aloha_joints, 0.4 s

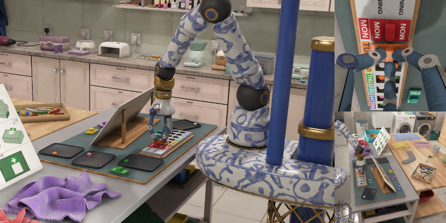R joints -64 28 -65 135 45 41 -7, 374 50 52, 0 4 -100, 89 -46 -2, 10, tips 0 -15 146, 10 5 145, -10 5 145. Torso joints 484. Base. Camera -315 1576 608, 39 -88 -26, -91 -41 4
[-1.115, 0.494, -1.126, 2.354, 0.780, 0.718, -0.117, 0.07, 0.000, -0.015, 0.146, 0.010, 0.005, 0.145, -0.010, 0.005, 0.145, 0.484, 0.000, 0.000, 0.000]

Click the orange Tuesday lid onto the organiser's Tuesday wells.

[-1.088, 0.508, -1.094, 2.357, 0.808, 0.703, -0.138, 0.00, 0.001, 0.006, 0.134, -0.009, -0.012, 0.128, 0.007, -0.008, 0.133, 0.484, 0.000, 0.000, 0.000]
